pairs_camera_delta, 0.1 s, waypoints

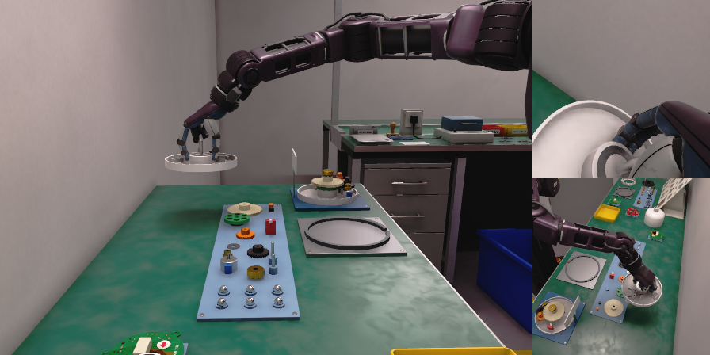R -140 -48 936, 0 97 24, -99 -3 13, 44, tips 15 9 105, 20 65 105, 5 66 105, -8 35 47, -18 35 42. Base. Camera 332, -1 -97 -24

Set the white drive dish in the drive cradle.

position x=+0 y=+0 z=-1 rotation rx=+0.1 ry=-0.5 rz=-0.1 grip=-15 thumb thumb_x=+2 thumb_y=+31 thumb_z=-7 index index_x=-2 index_y=-15 index_z=-3 middle middle_x=+0 middle_y=-16 middle_z=-5 ring ring_x=+0 ring_y=-1 ring_z=+1 little little_x=+0 little_y=+0 little_z=+0 | base forward=+0 left=+26 turn_left=-2.7
